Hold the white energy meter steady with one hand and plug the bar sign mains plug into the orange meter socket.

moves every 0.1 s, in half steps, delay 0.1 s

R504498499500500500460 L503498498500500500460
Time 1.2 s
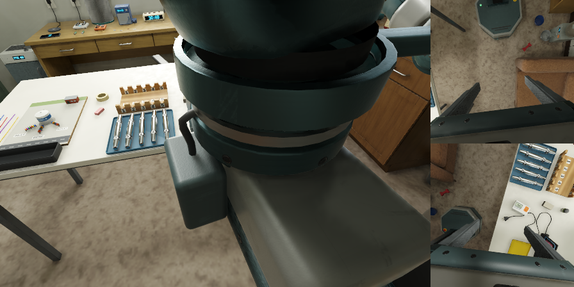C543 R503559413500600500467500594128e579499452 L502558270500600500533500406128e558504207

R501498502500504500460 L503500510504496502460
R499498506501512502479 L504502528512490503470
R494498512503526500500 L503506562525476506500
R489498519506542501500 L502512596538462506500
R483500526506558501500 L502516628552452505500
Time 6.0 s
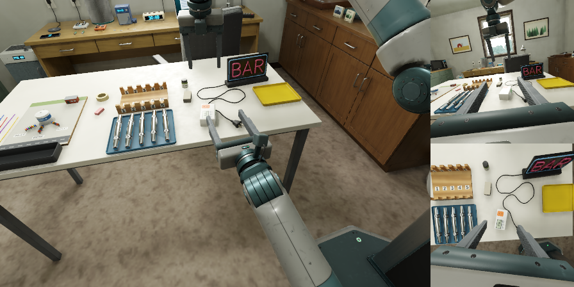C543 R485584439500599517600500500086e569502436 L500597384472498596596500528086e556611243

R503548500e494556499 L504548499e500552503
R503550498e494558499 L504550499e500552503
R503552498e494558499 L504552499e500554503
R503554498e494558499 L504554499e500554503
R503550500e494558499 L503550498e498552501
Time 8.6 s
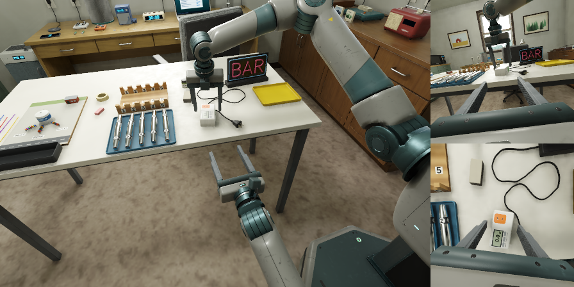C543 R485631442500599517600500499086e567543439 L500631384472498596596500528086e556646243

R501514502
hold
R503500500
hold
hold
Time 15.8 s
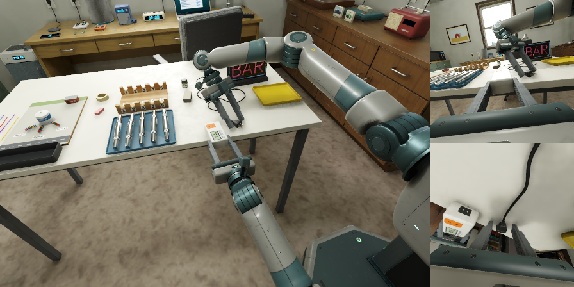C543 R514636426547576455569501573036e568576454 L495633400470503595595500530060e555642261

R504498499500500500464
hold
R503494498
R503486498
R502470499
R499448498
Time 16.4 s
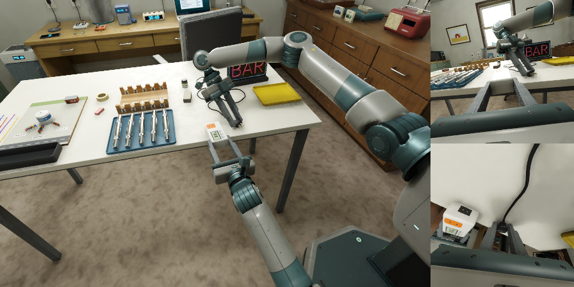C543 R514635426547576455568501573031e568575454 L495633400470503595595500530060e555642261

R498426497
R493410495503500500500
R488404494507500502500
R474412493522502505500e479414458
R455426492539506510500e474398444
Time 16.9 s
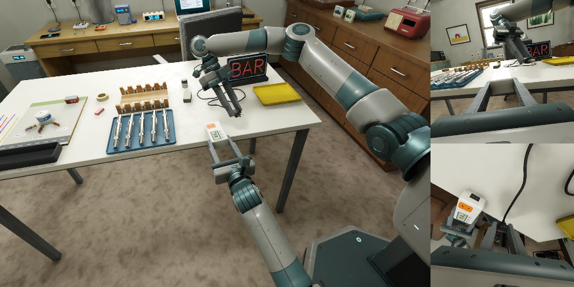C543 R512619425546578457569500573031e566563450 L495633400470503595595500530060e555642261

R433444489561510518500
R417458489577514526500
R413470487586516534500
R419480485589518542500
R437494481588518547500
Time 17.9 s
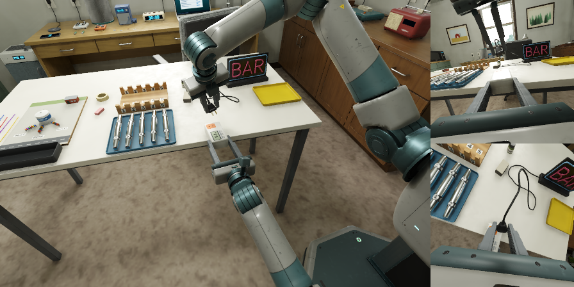C543 R489613418498585552591480537031e561528422 L495633400470503595595500530060e555642261

R497524474549506553500e440524476
R497516480534502540500e449518474
R500508487519500524500e467512480
Re480506488
hold
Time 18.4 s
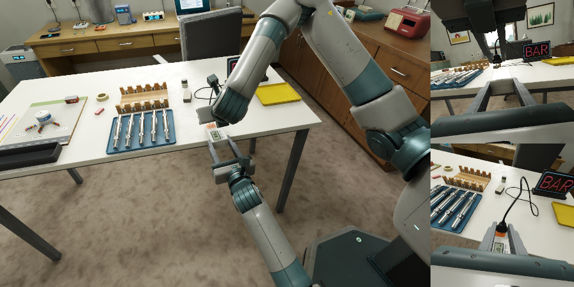C543 R489618414476562575595500530031e552531418 L495633400470503595595500530060e555642261

R503498500
hold
hold
hold
hold
R502502499503502500500
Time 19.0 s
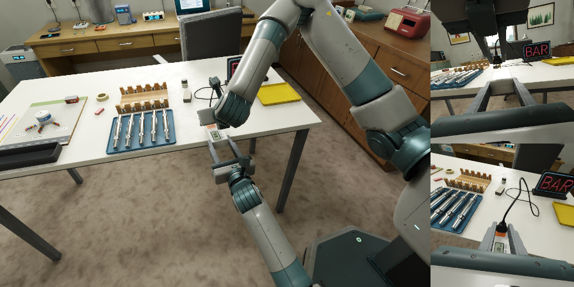C543 R489618414476562575595500530031e552531418 L495633400470503595595500530060e555642261

R501506502
R501510502
R501510502503500500500
R502512499
R502512499
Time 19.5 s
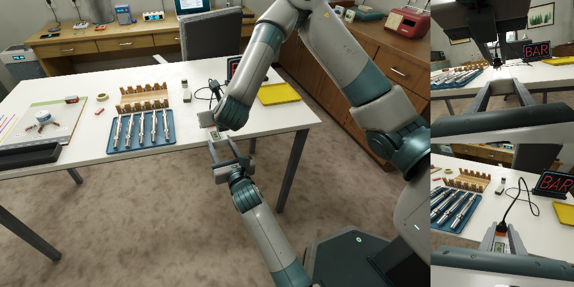C543 R488621414476561576595500530031e550532417 L495633400470503595595500530060e555642261

R502512499
R504512499499500498500
R504516499
R504522499
R503526500
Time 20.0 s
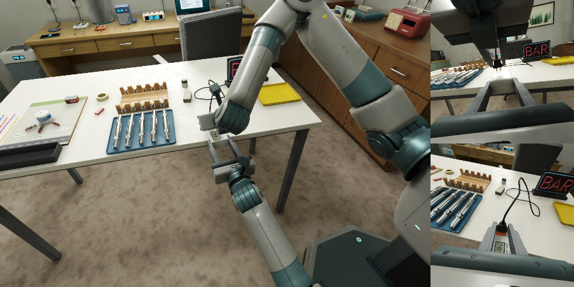C543 R488622414476560577595500530031e548532416 L495633400470504595595500530060e555642262

R503524500
R503520500
R503522500
R503526500
R503530500
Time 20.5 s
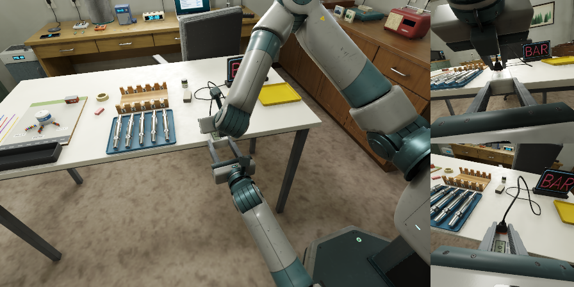C543 R488624414476559577595500530031e547534415 L495633400470504595595500530060e555642262

R503530500
R500498500500500500500 L502498499500500500500
R503500500496500498500
hold
hold
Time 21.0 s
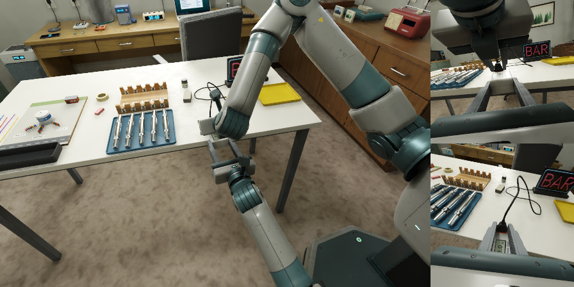C543 R488625414476559577595500530031e547534415 L495633400470504595595500530060e555642261

hold
hold
R504496499496500498500
R504492499
hold
hold
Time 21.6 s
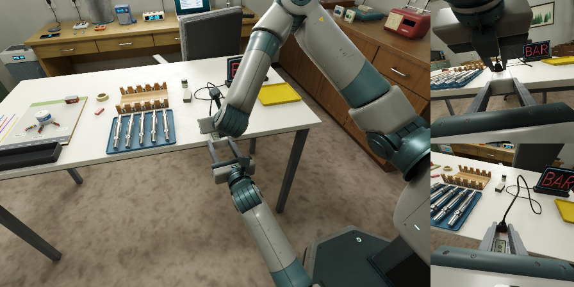C543 R488625414477561575595500530031e548534417 L495633400470503595596500530060e555642261

hold
R502494499503500500500
R502494499 L502500499
hold
R502496499500500500500
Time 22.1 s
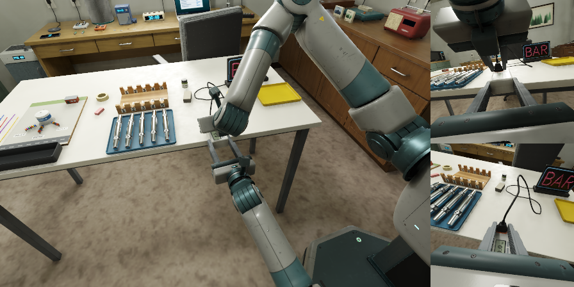C543 R488625414476561576595500530031e548534417 L495633400470503595595500530060e555642261

hold
hold
R504496499
R504496499500500500540
R504496499500500500540
R503496498500500500540
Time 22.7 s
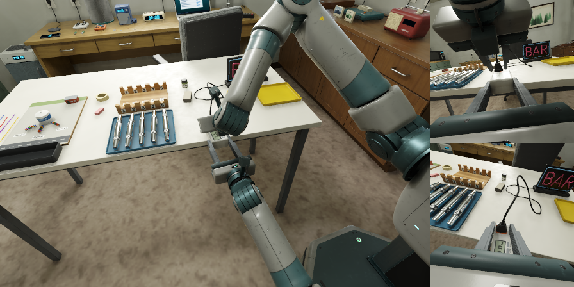C543 R488625414476561575595500530070e548534417 L495633400470503595595500530060e555642261

R502498499500500500520
hold
hold
R504498499
R506498498496500498500
R510502497489500496500
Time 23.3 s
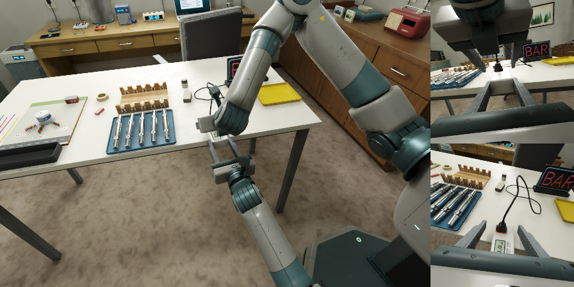C543 R489625414477562575595500530090e548534417 L495633400470504595595500530060e555642262

R514512492479500493500
R517522489471500492500
R516534485465500492500
R513536484467500490500
R509532485474500493500
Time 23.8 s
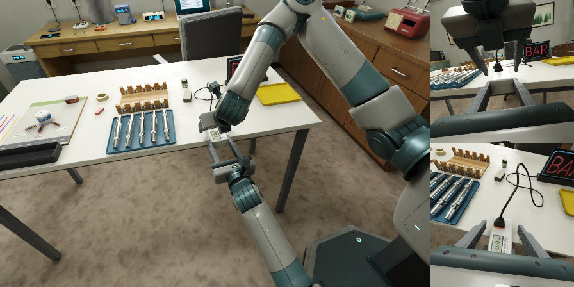C543 R491630412481576562595500530090e554539427 L495633400470504595595500530060e555642261

R504520489482500494500
R503510495
hold
R502500499498500501500
R502498499498500501460
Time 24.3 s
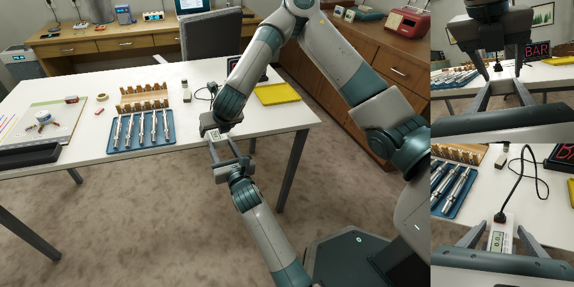C543 R492633411483582555595499530090e555541431 L495633400470504595595500530060e555642261

R502498499500500500460
R502496499500500500460
R503496500500500500490
R503498500500500500490
R503498500500500500490
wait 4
L502498499500500500527
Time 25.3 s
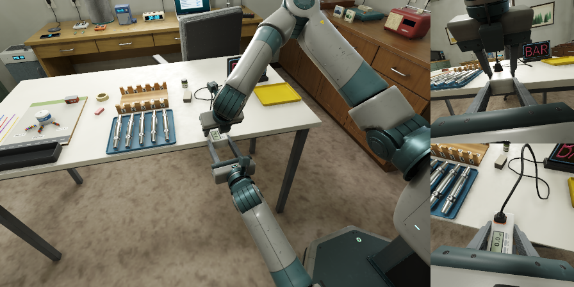C543 R492633411483582555595500530060e555542431 L495633400470504595595500530060e555642262

hold
hold
L504496499
R501496504500502500500 L506496495
R498496520500506500500 L507494487
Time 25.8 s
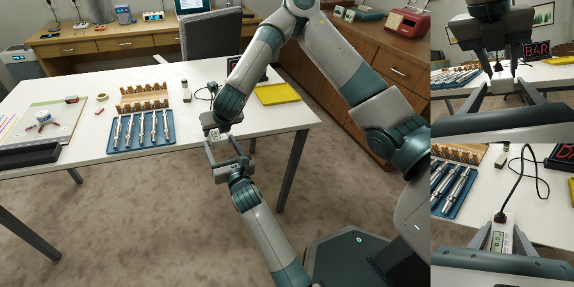C543 R492633411483582555595500530060e555542431 L495634400470504595595500530087e555642261

R495494539501510502500 L512492473
R492494557501514502500 L517490454e511536466
R489494570501518502500 L522488437e517546451
R485494578502520499500 L526486426
R483494582502520499500 L526484420e524550443
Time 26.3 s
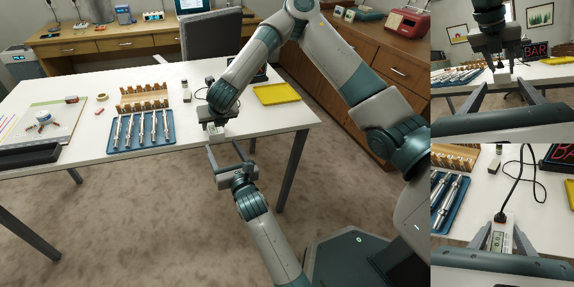C543 R489633423489582556598500520060e558545435 L498632391470504595595500530087e557649253

R485496581503520500500 L528486422e526552446
R487496577501520502500 L525488429e529552459
R491496566501516502500 L521490445e526540472
R493496552501512502500 L513492462e519528485
R496498531 L509492480
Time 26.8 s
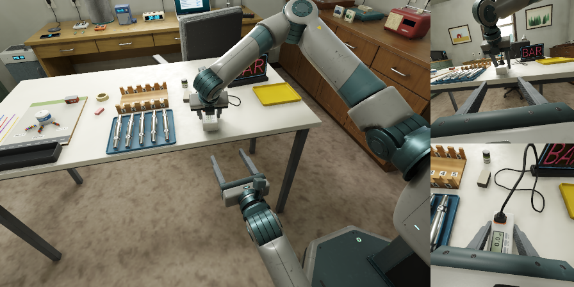C543 R486633438496582557600499507060e559549438 L502630377470504595595500530087e563658245

R498496514501504502500
R501496502
hold
L502498499
hold
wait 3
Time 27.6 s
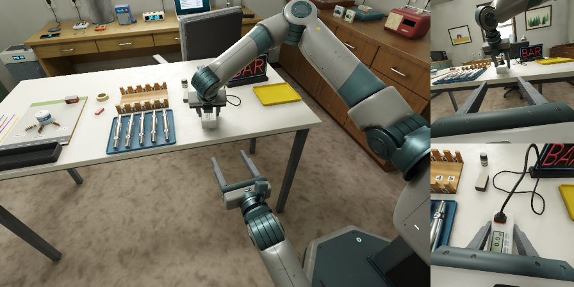C543 R486633440497582557600500505060e559549439 L502630376470504595595500530087e563659245

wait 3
R502496499500500500528
hold
hold
L500498500
R503494498
R504484492
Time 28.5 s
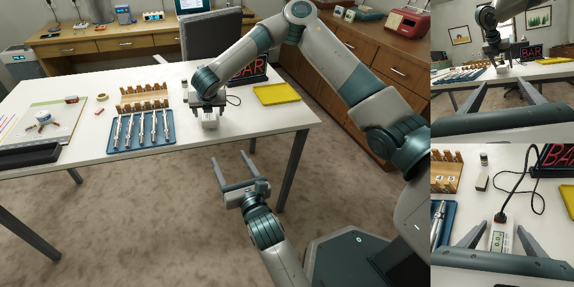C543 R485633440497582557600500505088e559549439 L502630376470504595595500530087e563659245

R504468482
R504446466
R502426455
R505406448
R505392445
